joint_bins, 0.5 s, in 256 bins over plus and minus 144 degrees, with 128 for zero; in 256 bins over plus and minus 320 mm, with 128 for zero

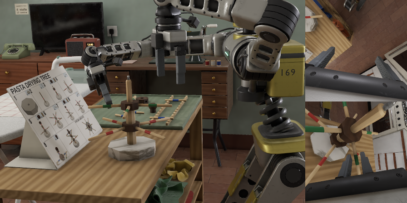R joints 88 19 -88 55 -44 83 -154, 510 -10 981, -34 67 -66, 3 71 70, 24. L joints 6 117 22 115 -53 101 -122, 300 345 1135, 0 0 -100, -42 91 0, 110. Torso joints 380. Base. Camera 301 1658 1391, 4 -97 -24, -100 -3 -4

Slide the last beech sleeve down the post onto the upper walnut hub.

130 126 129 120 128 134 125 55 128 128 128 128 128 128 128 255 128 128 128 128
